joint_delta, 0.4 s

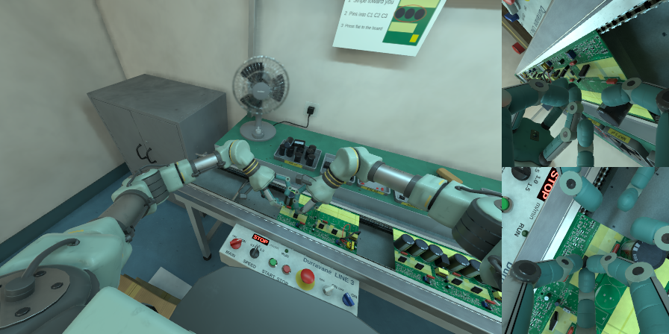R joints 80 15 -96 70 -91 79 -149, 525 50 122, -22 40 -89, 96 -6 -27, 4, tips 0 -12 145, 8 6 145, -7 6 144. L joints 56 37 -61 83 -98 79 87, 530 110 131, -5 -77 -63, 16 62 -77, 36, tips 0 26 133, 23 -13 133, -23 -13 133. Torso joints 356. Base. Head 22 42. Camera 104 75 670, 68 26 -68, 38 -93 3

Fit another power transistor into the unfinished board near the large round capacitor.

R503501500502501503501508t500498501i504502501m495502502 L503501500502500502503499t500500500i500500499m500501499 B500500500 E500500
